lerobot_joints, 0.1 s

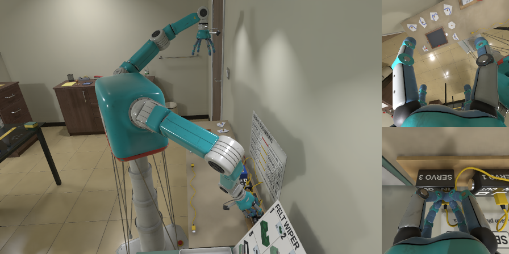R joints 47 76 -104 106 3 -45 80, 387 -498 65, 53 -25 -81, 82 40 41, 13, tips 0 -9 118, 4 0 116, 0 18 122, -17 0 123. L joints 122 40 -88 39 -64 115 -62, 530 218 652, 0 0 -100, 0 -100 0, 126, tips 0 73 123, 73 0 123, 0 -73 123, -73 0 123. Torso joints 605. Base. Camera -162 -1034 868, 38 81 -45, 90 -44 -4
{"right_j1.pos": 47.2, "right_j2.pos": 76.5, "right_j3.pos": -104.4, "right_j4.pos": 105.6, "right_j5.pos": 3.3, "right_j6.pos": -45.1, "right_j7.pos": 79.7, "right_grip.pos": 10, "right_thumb_x.pos": 0.0, "right_thumb_y.pos": -8.6, "right_thumb_z.pos": 118.0, "right_index_x.pos": 3.7, "right_index_y.pos": 0.0, "right_index_z.pos": 115.6, "right_middle_x.pos": 0.0, "right_middle_y.pos": 17.6, "right_middle_z.pos": 122.4, "right_ring_x.pos": -17.2, "right_ring_y.pos": 0.0, "right_ring_z.pos": 122.6, "left_j1.pos": 122.0, "left_j2.pos": 39.6, "left_j3.pos": -87.6, "left_j4.pos": 38.8, "left_j5.pos": -63.8, "left_j6.pos": 115.1, "left_j7.pos": -62.0, "left_grip.pos": 100, "left_thumb_x.pos": 0.0, "left_thumb_y.pos": 72.7, "left_thumb_z.pos": 123.1, "left_index_x.pos": 72.8, "left_index_y.pos": 0.0, "left_index_z.pos": 123.1, "left_middle_x.pos": 0.0, "left_middle_y.pos": -72.8, "left_middle_z.pos": 123.1, "left_ring_x.pos": -72.8, "left_ring_y.pos": 0.0, "left_ring_z.pos": 123.1, "t1.pos": 605.1, "forward.pos": 0.0, "left.pos": 0.0, "turn_left.pos": 0.0}

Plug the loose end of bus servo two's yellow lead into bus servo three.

{"right_j1.pos": 47.3, "right_j2.pos": 76.5, "right_j3.pos": -104.5, "right_j4.pos": 105.6, "right_j5.pos": 3.5, "right_j6.pos": -45.2, "right_j7.pos": 79.6, "right_grip.pos": 27, "right_thumb_x.pos": 0.0, "right_thumb_y.pos": -23.0, "right_thumb_z.pos": 122.5, "right_index_x.pos": 23.2, "right_index_y.pos": 0.0, "right_index_z.pos": 122.9, "right_middle_x.pos": 0.0, "right_middle_y.pos": 24.6, "right_middle_z.pos": 123.4, "right_ring_x.pos": -24.2, "right_ring_y.pos": 0.0, "right_ring_z.pos": 123.6, "left_j1.pos": 122.0, "left_j2.pos": 39.5, "left_j3.pos": -87.6, "left_j4.pos": 38.6, "left_j5.pos": -63.8, "left_j6.pos": 115.1, "left_j7.pos": -62.0, "left_grip.pos": 100, "left_thumb_x.pos": 0.0, "left_thumb_y.pos": 72.7, "left_thumb_z.pos": 123.1, "left_index_x.pos": 72.8, "left_index_y.pos": 0.0, "left_index_z.pos": 123.1, "left_middle_x.pos": 0.0, "left_middle_y.pos": -72.8, "left_middle_z.pos": 123.1, "left_ring_x.pos": -72.8, "left_ring_y.pos": 0.0, "left_ring_z.pos": 123.1, "t1.pos": 605.0, "forward.pos": 0.0, "left.pos": 0.0, "turn_left.pos": 0.0}
